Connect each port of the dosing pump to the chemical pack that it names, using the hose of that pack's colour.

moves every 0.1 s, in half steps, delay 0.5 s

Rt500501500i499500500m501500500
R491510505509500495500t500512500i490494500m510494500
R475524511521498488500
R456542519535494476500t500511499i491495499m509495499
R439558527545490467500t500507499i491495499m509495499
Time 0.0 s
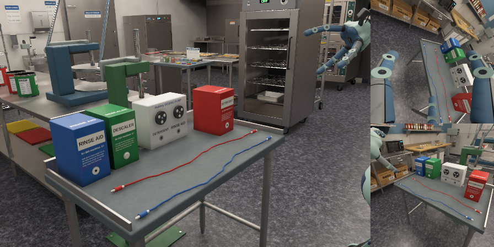C519 R601528477414550490478482596142t500418647i571541647m429541647e733500522

R428570532550484460500t500506500i490495500m510495500
R422576537549476459500t500505500i490494500m510494500
R419578540545470460500t500506500i489494500m511494500
R417582544542464460500t500507500i490494500m510494500
R414584547536458462500t500508500i490494500m510494500
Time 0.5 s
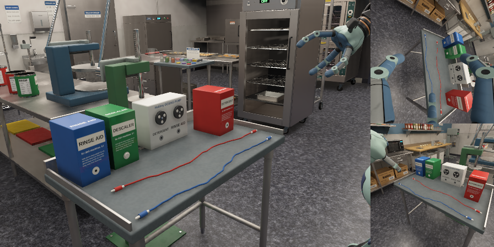C519 R595535481421562498472467590121t500431647i560534647m440534647e727494515

R412584545531454466500t500508500i490494500m510494500
R415584545527450472500t500509500i490494500m510494500
R415584545525446477500t500509500i490494500m510494500
R414584547523442481500t500510500i490494500m510494500
R415582545521440485500t500512500i490494500m510494500
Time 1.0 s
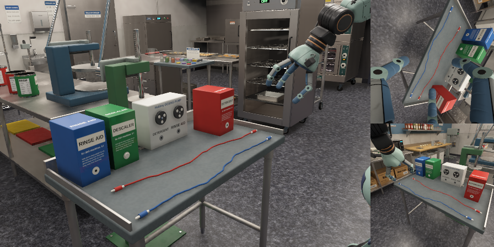C519 R574557492449585512435452559091t500441646i544526647m456526647e692479498

R416582547521438490500t500512500i489494500m511494500
R416582547520438493500t500512500i496497500m505497500
R415582548522436495500t500512500i495497500m505497500
R414582547521434498500i499499500m501499500
R423574542521440500500t500509497i485492494m515491494
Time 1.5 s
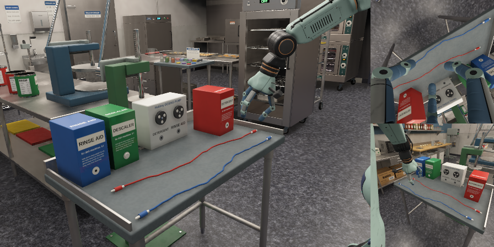C519 R554578503465593512408463515063t500454647i531518647m469518647e654482496

R435562534518450503500t500504500i499499500m501499500
R454542523513464503500t500510496i487493494m513493494
R473522512508478504500t500519492i480489488m519489488
R487508506505490503500t500499501i505503502m495503502
Rt500492504
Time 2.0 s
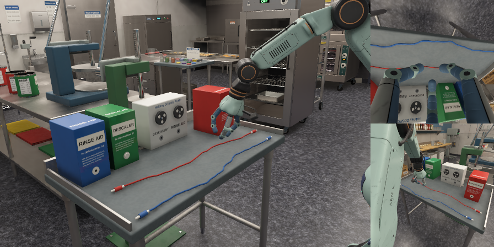C519 R529604517467594509417476450035t500473647i522512647m478512647e626498502

hold
hold
hold
B501501500
B502504500
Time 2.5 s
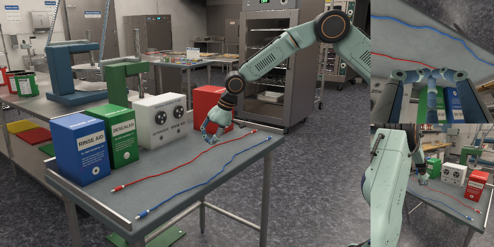C519 R521612522464593509431480430009t500484643i510505642m490505642e616508505

B504508500
B506511500
B508515500
B510519500
B512522500
B513525500
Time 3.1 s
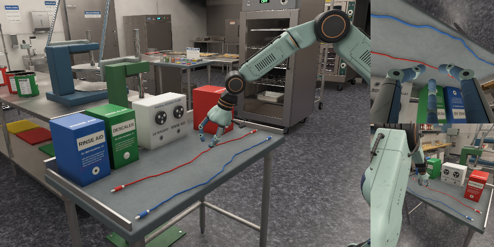C519 R520612522464593509431480430031t500476646i520512646m480511646e615508505

B515528500
B516530500
B518532499
B519535499
B519536500
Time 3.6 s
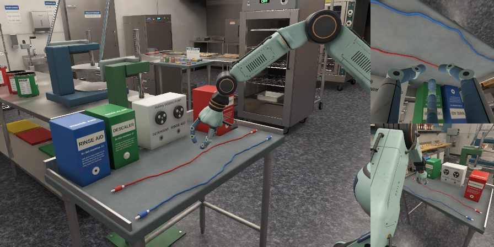C519 R511612519464593509431480430031t500476646i521512646m480511646e606508502

B519537500
B520538500
B521538500
B521539500
B521539500
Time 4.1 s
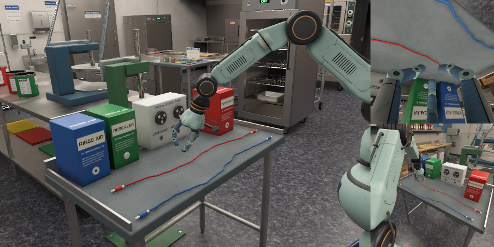C519 R492612513464593509431480430031t500476646i521512646m480511646e588508495

B520537500
B520537500
B519535499
B518533499
B516530500
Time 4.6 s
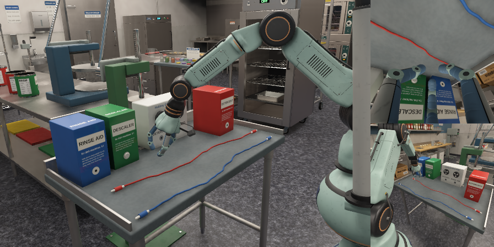C519 R473612506464593509431480430031t500476646i521512646m480511646e566508488

B515528500
B514526500
B512523500
B510520500
B509516500
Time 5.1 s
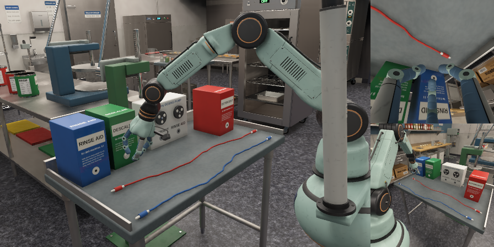C519 R449612498464593509431480430031t500476646i521512646m480511646e545508481

B507513500
B505509500
B503505500
hold
hold
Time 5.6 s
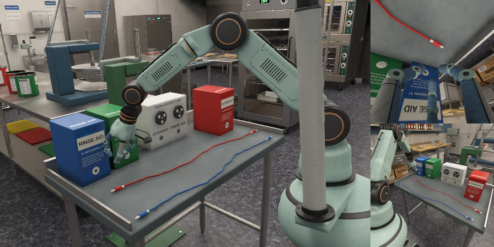C519 R435612493464593509431480430031t500476646i521512646m480511646e530508476

hold
hold
hold
R500512500503488495500
R502528499507474489500
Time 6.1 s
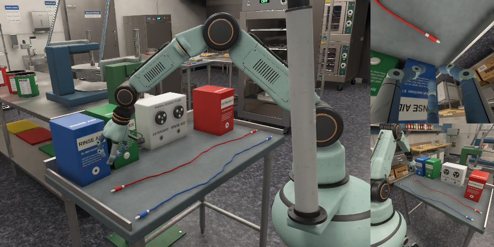C519 R430612492464593509431480430031t500476646i521512646m480511646e526508474

R502544499510460484500
R504554499512452480500
R504556499509454482500
R503552497507462486500
R502536499505478493500
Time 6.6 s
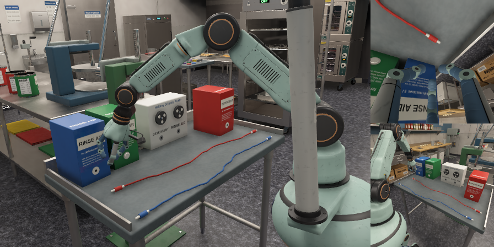C519 R430612492464593509432481430031t500476646i521512646m480511646e525508474

R502520499
hold
R501502502500500500500
hold
hold
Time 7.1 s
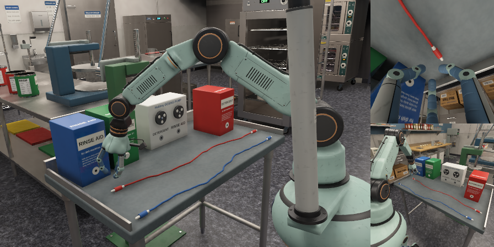C519 R432625491476597506461496408031t500476646i521512646m480512646e518518476

R504516499497498487500
R512532498494498474500
R512540498493498470500
R512538498494498474500
R507532499496498485500
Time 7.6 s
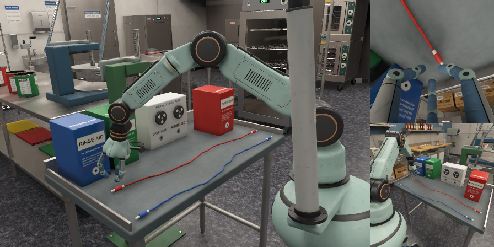C519 R432629491478597505467498406031t500476646i521512646m480512646e517519476

R503526500498500494500
R500518500
R499512498
hold
hold
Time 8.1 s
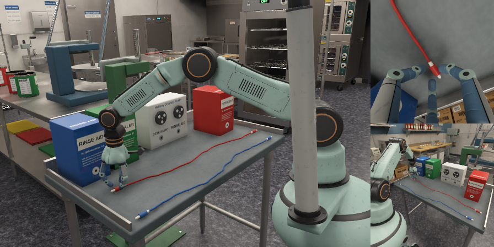C519 R435637491499600501469500405031t500476646i521512646m480512647e511530477

R500504500
Rt500504500i496498500m504498500
hold
Rt500504500i496498500m504498500
Rt500504500i496498500m504498500
Rt500504500i496498500m504498500
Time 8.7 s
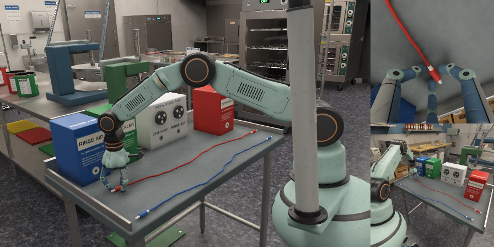C519 R435640491500600500468500405031t500476646i521512646m480512647e509534477

Rt500504500i500501500m501500500
Rt500504501i501501500
Rt500500499i498499499m502499499
Rt500502498i493496497m507496497
Rt500503498i490494496m509495496
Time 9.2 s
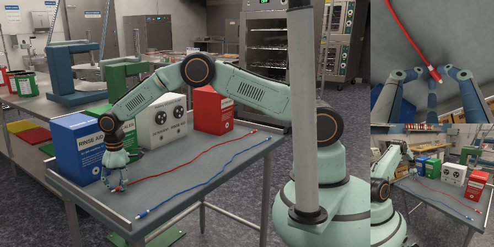C519 R435640491500600500468500405022t500481646i517509647m483509647e509534477

R500500500i492495497m507497497
R500492500i493496498m506499498
R500484500i493496497
R499478498i492496496
R499482498
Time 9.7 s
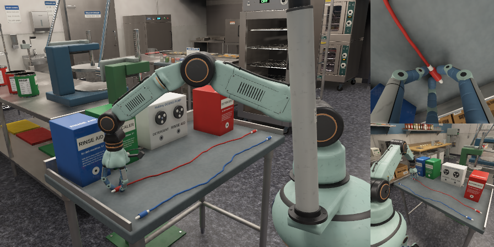C519 R435640491500600500468500405018t500484646i516509646m485508646e509534478

R500490500
hold
Ri493496497m505500498
hold
R503486503t500507497i488492494m510498496
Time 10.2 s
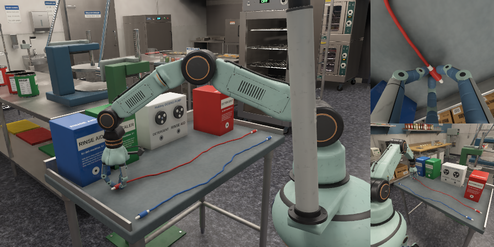C519 R435637491500600500468500405017t500484646i516509646m486507646e510532477

R505460509500504500500t500512494i481489489m516494492
R520446530500516503500t500513493i480488488m517494491
R543446563498534507500m515495492
R562458589498548510500
R568472600499554511500i481488488m513497493
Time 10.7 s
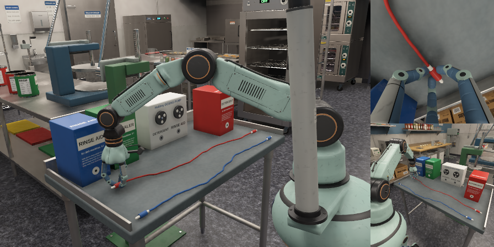C519 R435636491500600500468500405016t500484646i516508646m487507646e510531477

R568486600499556511500
R568492602500556513500i480489489m515492491
R569498604502558512500
R568502602502558512500
R567508601500558513500
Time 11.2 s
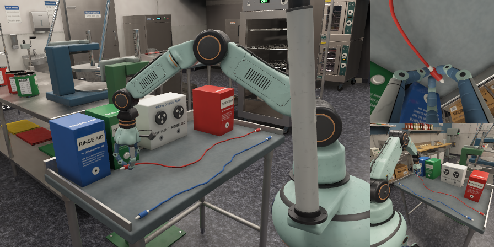C519 R445624506493600500444496418013t500487645i516508646m489505644e519518483

R566512604500558513500
R563516603500558513500
R559522602500558513500
R555528605500558513500
R546532608500554513500
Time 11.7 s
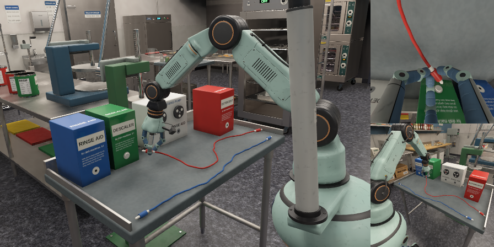C519 R464623533483598507410487458010t500487644i515510646m492500642e533509493

R528532599501544510500
R503528584501530507500
R484518558501516504500
R482510528
R488502510
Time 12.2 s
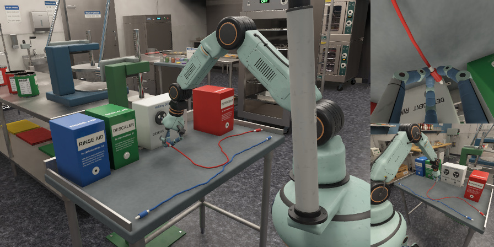C519 R480629561477596517404475510010t500487644i515510646m492500642e541510504

hold
hold
hold
R491498508502496499500
R482498515503492497500
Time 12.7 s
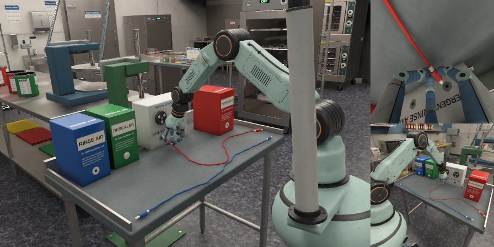C519 R479634578476595522409470529010t500487644i515510646m492500642e539519514

R480500517
R483500514502496499500
R489500512
R492502509501498502500
R495502507
R497498505503500503500
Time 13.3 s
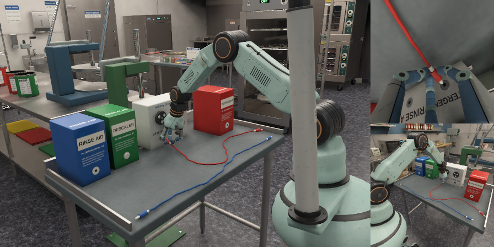C519 R477634580476594522408471526010t500487644i515510646m492500642e538521514

R498494504504500505500
R498490501504500505500m512499494
R498488501504500505500
R497486500505500506500
R497486503512500511500
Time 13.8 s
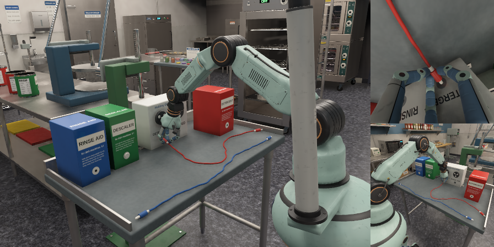C519 R474634583476594523407471523010t500487644i515510646m492499642e537525516

R494488505514500514500
R494492505509500511500
hold
hold
Ri481488488m511502495
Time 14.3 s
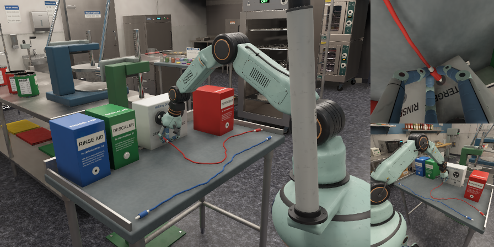C519 R474632583472593526409466522010t500487644i515509647m492499642e538522515

Rt500514492i477486484m515500491
R497498503503498503500t500524484i465479470m527493479
R497498505504496505500t500529479i460476461m532490471
R495498507t500529479m533490470
R492498506i461475461m532491472
Ri461474461m532492472
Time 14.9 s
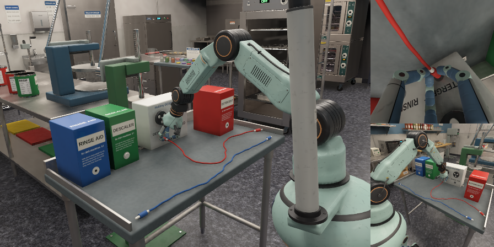C519 R474631583466589531411459520010t500487644i515509647m492498642e539520514

hold
hold
hold
hold
R497498505503498503500
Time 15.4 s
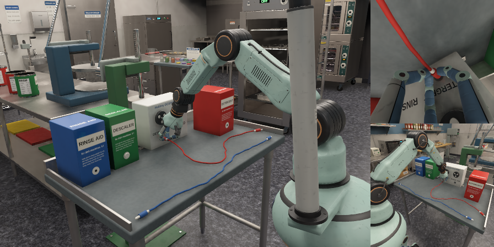C519 R474631583464588531411458518008t500489643i513510646m493496641e540520514

R498498504507496505500
R495498509i462473461m533494472
R487498516
R480496520
R477496522
R481494518i461476462m531490471
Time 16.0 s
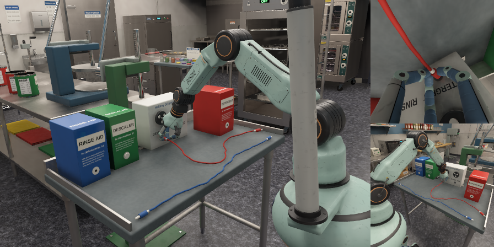C519 R474631583463587532411457516008t500489643i513510646m493496641e540520514

hold
R489496512
R494498508
R494498508
hold
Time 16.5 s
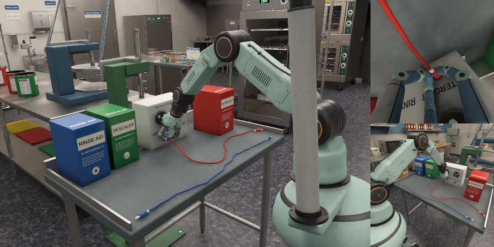C519 R472631585463587532411457515009t500487644i514508646m494494640e539521515

hold
R497498503t500526484i465479470m527494478
R503500497t500521488i470482477m521497485
R505500496t500515493i477485485m515500491
R503500495t500508497i485488491m509503497
Rt500504498i490489494m505506499
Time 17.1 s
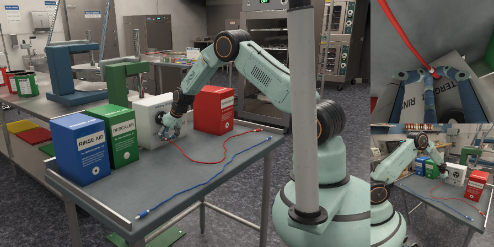C519 R472631584463587532411456515009t500487644i514509646m494494640e539520514

Rt500503499i491491495m503506500
Rt500502499i492492496m502506501
Rt500501500i494493497m501506502
hold
Rt500498501i497495498m497505502
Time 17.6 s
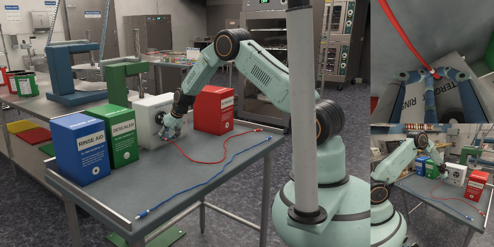C519 R473631584462586533412456515009t500488644i513511646m493496642e540519514

Rt500493501i503498499m492508502
R502500499t500489502i507500500m489510503
R502500499t500490501i507501500m490510502
Rt500495500m494507501
Rm495507501
Rm495507502
Rm494508502
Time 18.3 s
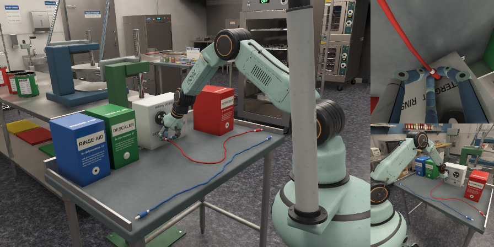C519 R473631583462586533412455515017t500483646i515511647m486504645e540519514

R500496500m494508502
R502496499m493509503
R506492495
R511490491m494508502
R509490492
R506494495m501498500
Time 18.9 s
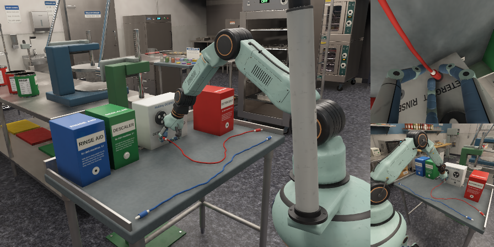C519 R474631583462586533412456515029t500476646i521512647m482509645e540519514

Rm504495499
hold
Rm503497499
hold
R502498499
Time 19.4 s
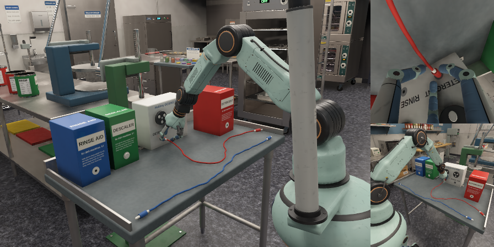C519 R476629581462586533412455515036t500476646i521512647m475518648e541516512

R507492486
R511486467497496500500
R513474432492486494500
R512468399487476488500
R503470380490468485500
R494476375493462485500
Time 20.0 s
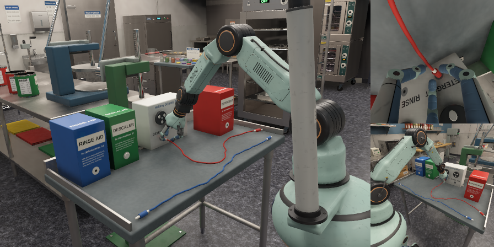C519 R476629581462586533412455515032t500476646i521512647m479513647e542516512

R487480375497458484500
R484482372499456483500
R482486374501454486500
R481488375503454487500
R480488373503452487500
